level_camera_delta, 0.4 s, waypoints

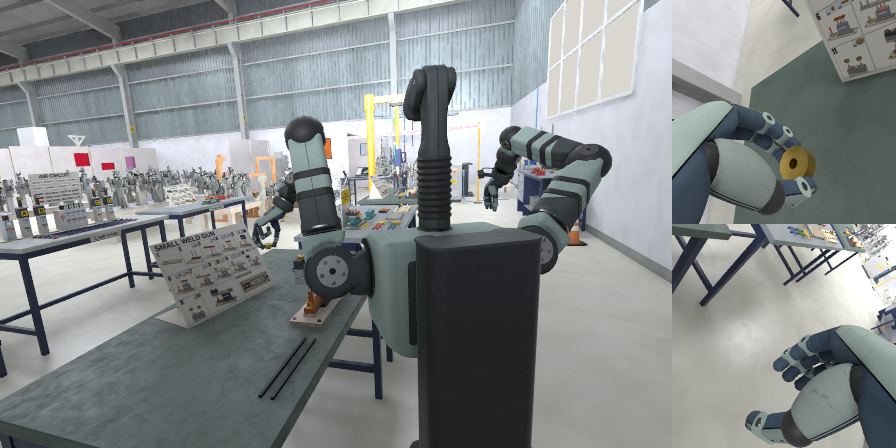R 524 204 1194, 1 100 1, 6 -1 100, 40, tips 12 13 104, 18 66 105, 4 66 105, -10 67 102. L -215 244 1003, 0 100 1, 97 0 24, 22, tips 13 -22 104, 21 -57 105, 5 -56 105, -9 -36 46. Base. Camera 518, -1 19 98, 100 6 0

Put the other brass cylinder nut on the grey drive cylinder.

R499500499500500500501t500501500i500500500m500500500r500500500 L500500500500500500485t501489497i498507499m500504499r500500500 B501500389
